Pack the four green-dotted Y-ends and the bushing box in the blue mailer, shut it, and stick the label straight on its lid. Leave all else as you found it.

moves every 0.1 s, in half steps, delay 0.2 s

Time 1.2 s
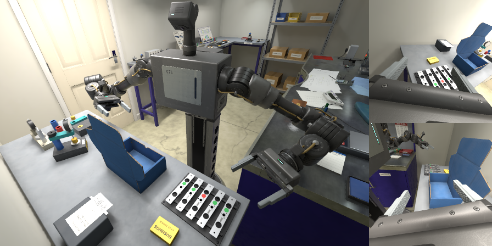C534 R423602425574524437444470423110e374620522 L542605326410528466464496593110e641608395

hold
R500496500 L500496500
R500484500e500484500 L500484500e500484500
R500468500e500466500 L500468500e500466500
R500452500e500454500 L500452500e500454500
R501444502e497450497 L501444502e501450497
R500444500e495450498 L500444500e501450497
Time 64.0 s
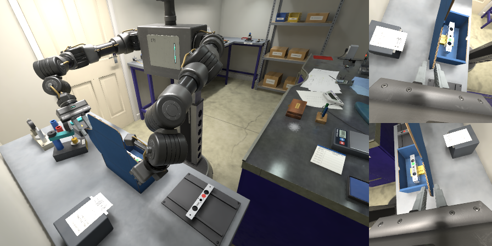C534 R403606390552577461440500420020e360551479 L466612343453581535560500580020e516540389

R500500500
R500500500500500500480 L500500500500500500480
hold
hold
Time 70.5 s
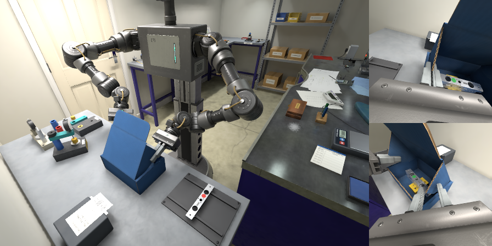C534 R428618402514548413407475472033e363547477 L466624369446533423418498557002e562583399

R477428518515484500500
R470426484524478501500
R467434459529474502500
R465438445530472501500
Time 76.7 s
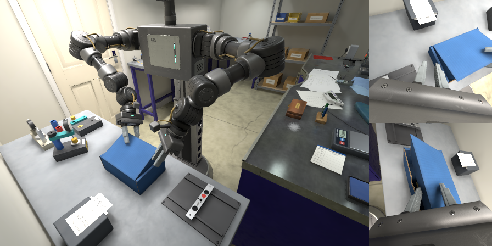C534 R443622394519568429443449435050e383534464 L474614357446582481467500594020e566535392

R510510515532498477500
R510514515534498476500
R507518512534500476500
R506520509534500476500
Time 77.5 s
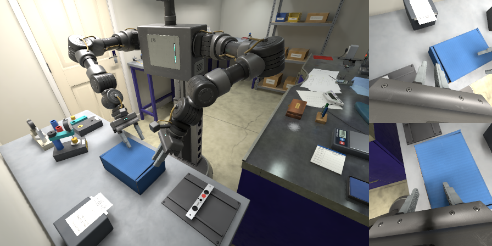C534 R446627398544582464436501423061e379539465 L474614357446582481467500594020e566535392

hold
hold
hold
R500492500501504502500 L494502496507496506506
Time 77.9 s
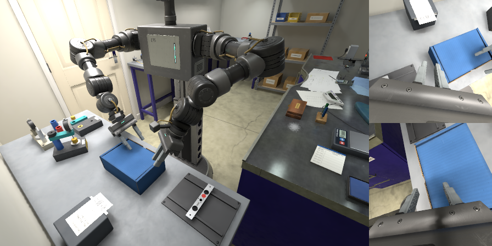C534 R446628398550582472437513424061e380542465 L474614357446582481467500594020e566535392

R499482498499508503500 L486506492515492511500
R496474495499514503500 L480512488523486515500
R489474494498516501460 L473512485527484519500
R484478491499520503460 L472514483530482521500
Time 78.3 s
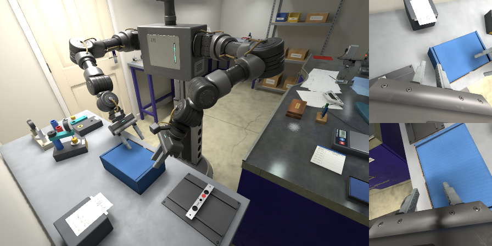C534 R446627398549582470435512425061e380540465 L473614356443581483465494593026e566537392

R481482490497522503463 L472512483530482522500
R480486488497522503500 L472512483530482522500
R479492489499522503500e495488504 L474512482530482522500
R476494488499522503500e497488503 L474512482530482521500
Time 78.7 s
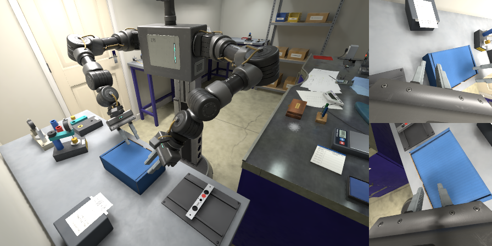C534 R443622396543583463425510435028e378537466 L467617353434575492456471585026e563543391

R474496489499522503500 L472512483530482521500
R473498487499522503500 L471510481530482522500
R474500489499520503500 L471512481528482523500
R476500488497520503500 L473512481530482521500
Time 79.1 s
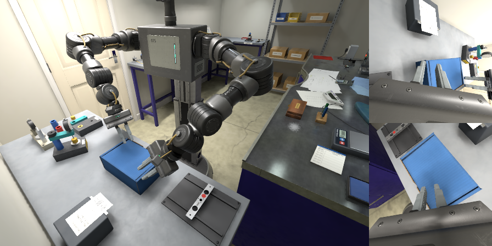C534 R438621394535583456416508447020e377535467 L462620349424565498452447570026e560551390

R474498489497522503500 L473512481530482521500
R474498489499522503500 L473510481530482522500
R474500489499522503500 L473514481530480522500
R474500489499522503500 L472512479530480522500
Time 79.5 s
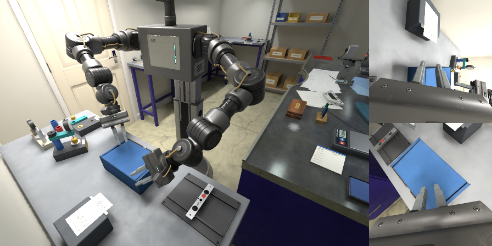C534 R433621391527583451409506460020e377535467 L456622345415553501455427551026e556560390

R474500489497522503500 L474510478528482521500
R474498489497522503500 L474510478530482521500
R475500491499522503500 L474510478530482521500
R474498489499522503500 L473512481530482522500
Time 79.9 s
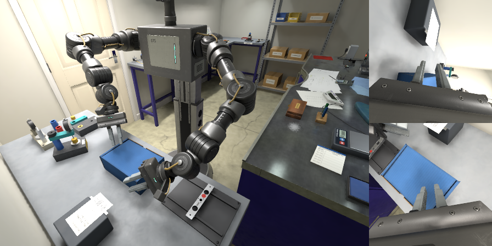C534 R428620389517583446403504475020e377535467 L451624341408539499462412528026e551571392

R474498489500522504500 L475512480530482522500
R477498492499520503500 L474512478530482521500
R482500492499516503500 L476510477527482519500
R485500495499512503500 L480508482522484517500
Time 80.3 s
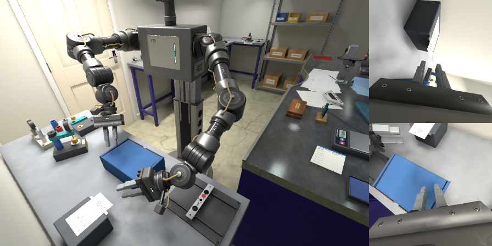C534 R423620387508582444401502488020e379535466 L446626337404527495473404506026e543580395

R490500495499508503500 L485506489518488512500
L493502492509494507500
R498500501500502500500
hold
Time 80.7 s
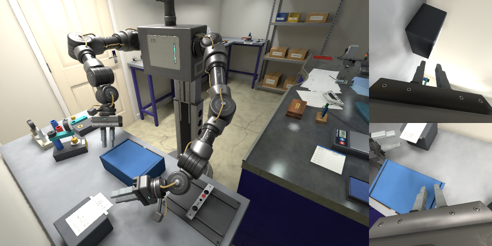C534 R419620385500582443400500499020e380536465 L441629333402516488486402485026e536587397

L501500502
hold
L491502499
L473504498
L458506497
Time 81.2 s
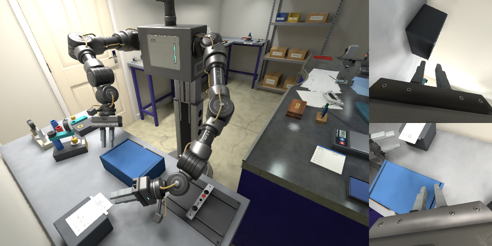C534 R419620385500582443400500500020e380536465 L441629332402514487488402483026e535588398

L455508496
L466504496
L482502498
L497500499500498500500
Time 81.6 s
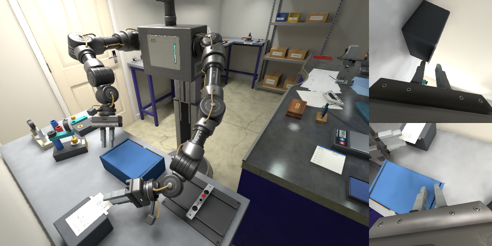C534 R419620385500582443400500500020e380536465 L435630332402514487488402484026e525588398

hold
L502500499500500500474
hold
hold
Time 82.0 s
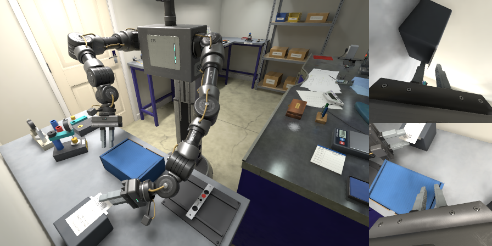C534 R419620385500582443400500500020e380536465 L432630331402514487488402483026e522588399

hold
hold
hold
L505490502
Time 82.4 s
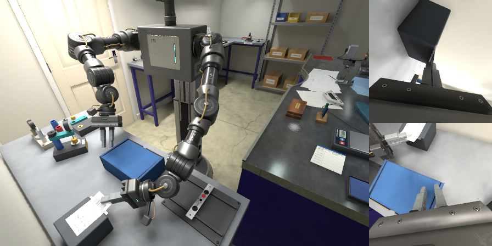C534 R419620385500582443400500500020e380536465 L432630331402514487488402484000e521587399

L514468503
L525446514
L533434534500498500500
L533444562
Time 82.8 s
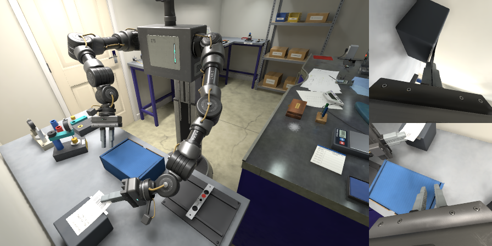C534 R419621385500582443400500500020e380536465 L433629331402514487488402484000e526587398

L527464590e615496513
L520476606500500500500
L521478612
L522480610501500502500
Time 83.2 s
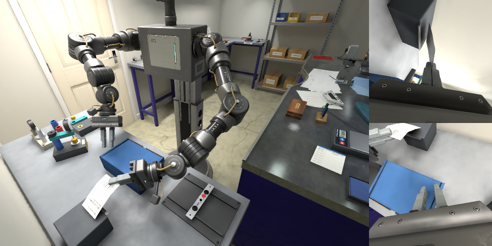C534 R419620385500582443400500500020e380536465 L440617342402515485487402483000e550585398

L521490612501500502500
L519500613
L518510611
L515514597500500500500
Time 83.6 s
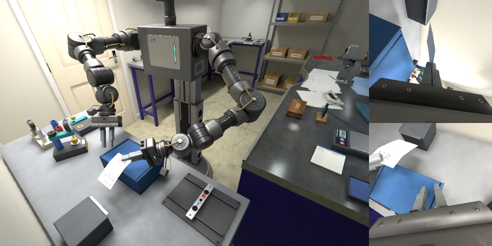C534 R419620385500582443400500500020e380536465 L443614362402515484488402483000e567586403

L510512575
L506508547
L502504521
hold
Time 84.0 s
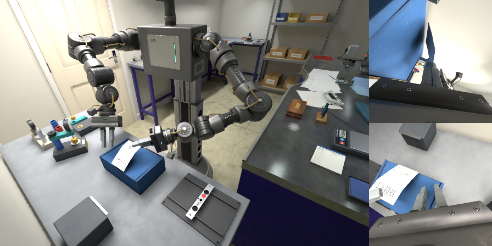C534 R419620385500582443400500500020e380536465 L447616384403515484488402483000e575589409

hold
R520500486 L501514502
R541502469 L504526505
R567508452 L508536510
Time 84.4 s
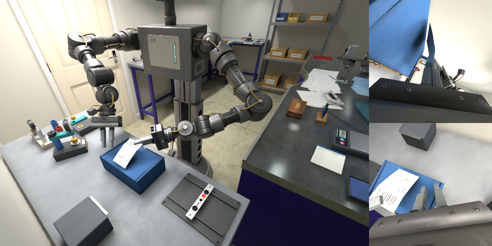C534 R419620385500582443400500500020e380536465 L447617387402515484488402483000e575590409

R577514444 L512534508
R572518448 L508532510
R553520460 L506524509
R528524478 L500514506
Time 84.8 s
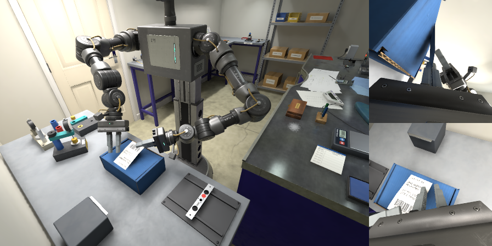C534 R430622377500582443400500500020e393539459 L449623388402515484488402483000e576592411

R513526490
R503526497
R502524499 L500498500500500500512
R498516501
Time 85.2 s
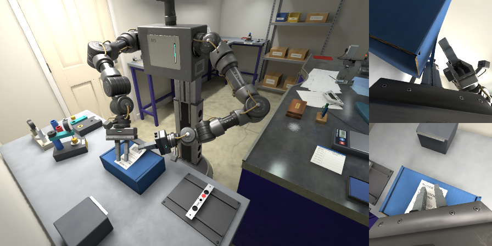C534 R438627371500582443400500500020e404545456 L449626389402515484488402483000e576594412

hold
hold
L504502500
L525498503e522484502
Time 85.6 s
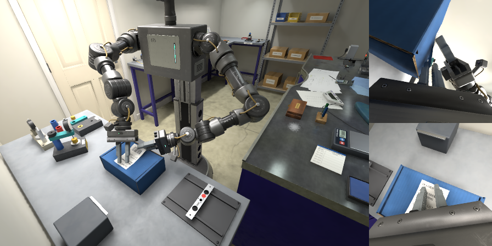C534 R438628371500581442400500500020e404546456 L449626389402515484488402483012e575594412

L549492504e541472505
L574480490e559456509
R500512500 L584472473e566444510
R501504502 L590464456e564436509
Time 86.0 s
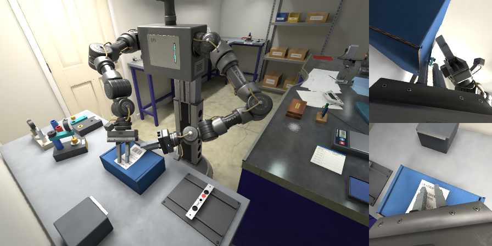C534 R438628371500581442400500500020e404546456 L454625390402515484488402483012e580591413

R506494509 L585462449500500500538e558436510
R521492531e490478502 L585462447e551438510
R533492551 L580460451
R528506545 L565466464
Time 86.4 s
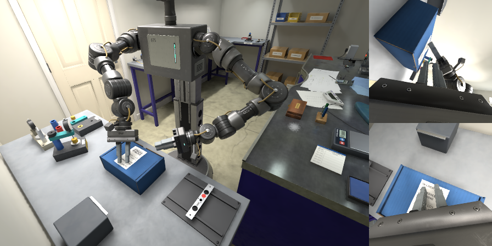C534 R439628371500582442400500500020e404546456 L472619383403515484488402483012e592579415

R514518520 L545476474
R501520504 L524490484
hold
R500502500
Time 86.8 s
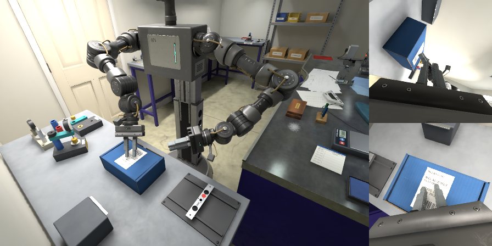C534 R444629379500582442400500500021e403544456 L485612375402515484488402483012e600570417

R504494505
R519490527
R532492548
R528506543
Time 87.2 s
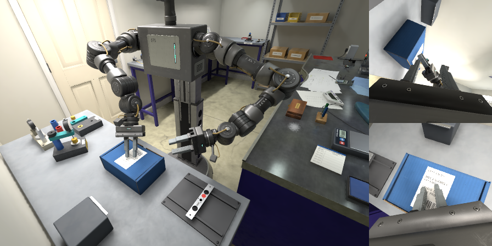C534 R444629379500582443400500500020e403544456 L486612374403515484488402483050e600569417

R513520521
R501520504
hold
hold
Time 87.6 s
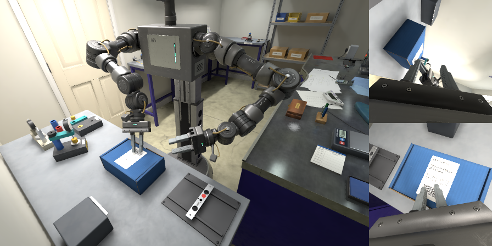C534 R449629386500582442400500500021e403544457 L486611374402515484488402483050e600569417

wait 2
L499502496
hold
L500502496
hold
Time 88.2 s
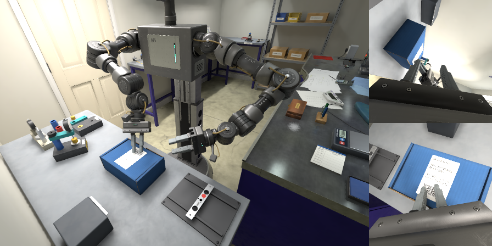C534 R449629386499581442400499500020e403544457 L486612374402515484488402483050e600569417

hold
hold
R499488503
R499464509502500499540
R499430520 L497500499
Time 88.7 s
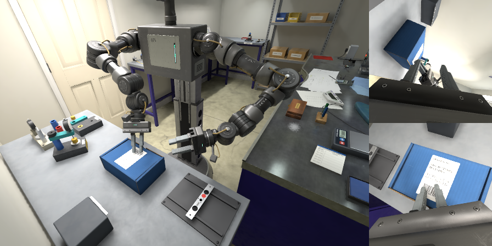C534 R449629386499581442400499500020e403544457 L486612374402515484488402483050e600569417

R501414534e482430509
R499408548
R500410554
R500412554
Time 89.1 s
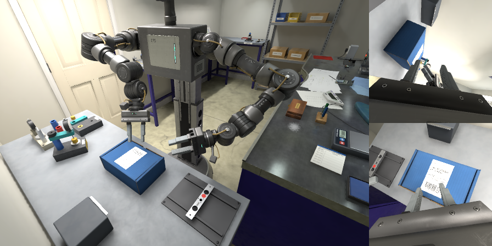C534 R449615391500582442400500500050e400535458 L486612374402515484488402483050e600569417

R500418549
R499434541
R500452532
R500474517
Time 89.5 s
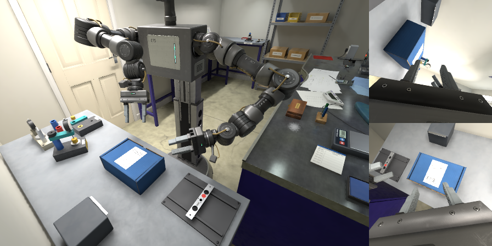C534 R449598401500582442400500500060e396521461 L486612374402515484488402483050e600569417

hold
hold
hold
hold
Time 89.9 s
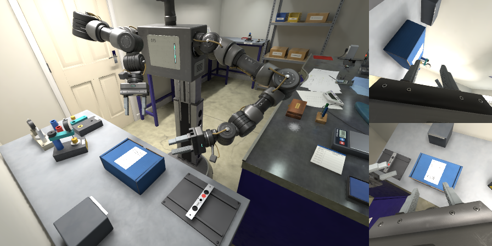C534 R449594405500582442400500500060e395516463 L486612374402515484488402483050e600569417

hold
hold
hold
hold
hold
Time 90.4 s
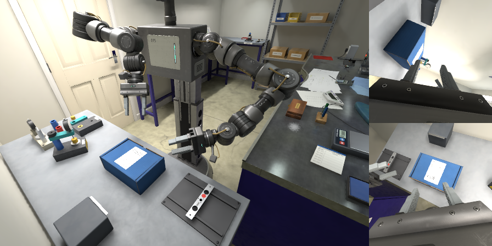C534 R449594405500582443400500500060e395516463 L486612374402515484488402483050e600569417

hold
hold
hold
hold
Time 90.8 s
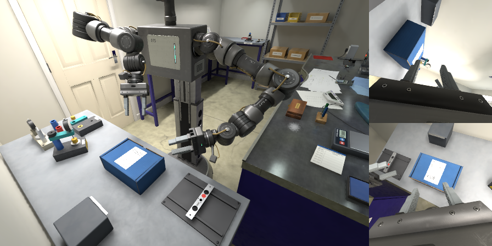C534 R449594404500582443400500500060e395516463 L486612374402515484488402483050e600569417

hold
hold
hold
hold
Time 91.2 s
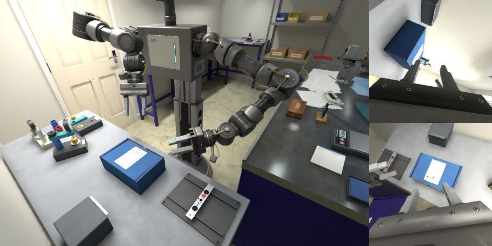C534 R449594405500582443400500500060e395516463 L486612374402515484488402483050e600569417

done
